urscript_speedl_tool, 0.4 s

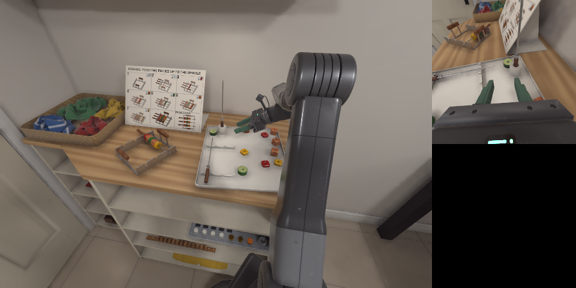R 102 473 702, -80 55 23, 26 -2 96, 45. Base. Head 40 39. Camera 673, 0 63 78, 100 0 0

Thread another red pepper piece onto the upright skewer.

speedl(in_tool([-0.106, -0.160, -0.139, 0.38, -0.28, -0.30]), a=5)
rq_move(151)
set_base([0.000, 0.000, 0.000])
set_head([0.00, 0.00])
